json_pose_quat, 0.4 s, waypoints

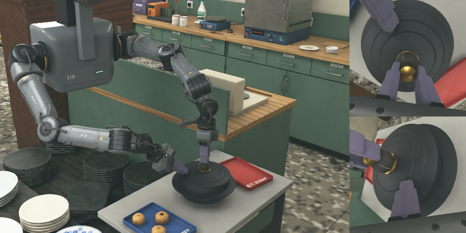R 635 98 125, 28 72 -63, 50 -67 -54, 0. L 664 178 169, 0 1 -100, -60 80 1, 29. Base. Camera 1699 -789 921, -72 57 -39, 62 79 1
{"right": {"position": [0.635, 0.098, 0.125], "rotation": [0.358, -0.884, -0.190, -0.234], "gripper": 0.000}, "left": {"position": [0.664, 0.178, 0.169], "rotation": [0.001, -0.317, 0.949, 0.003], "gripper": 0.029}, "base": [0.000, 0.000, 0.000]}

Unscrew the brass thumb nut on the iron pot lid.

{"right": {"position": [0.634, 0.098, 0.116], "rotation": [0.352, -0.887, -0.188, -0.232]}, "left": {"position": [0.662, 0.178, 0.169], "rotation": [0.000, -0.113, 0.994, 0.007], "gripper": 0.039}}
